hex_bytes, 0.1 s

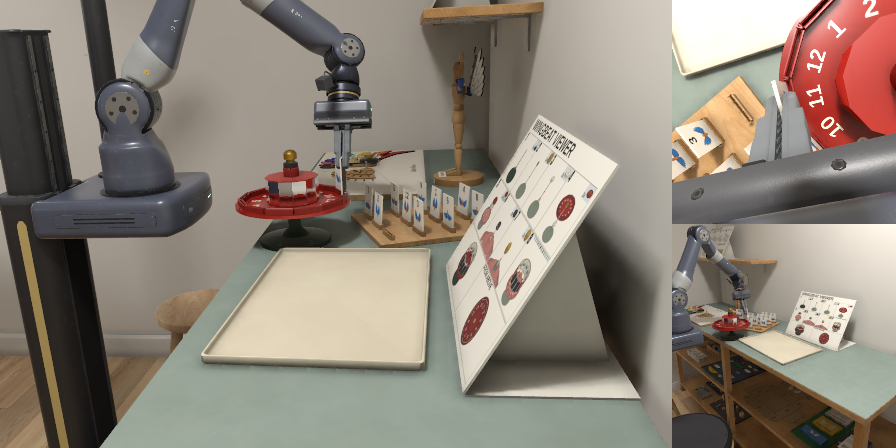R 1 235 1246, -6 91 -40, -99 0 16, 2. Base. Camera 398, -1 28 96, 100 5 0

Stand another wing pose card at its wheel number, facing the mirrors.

7FE8078077F280381AFFF800800800
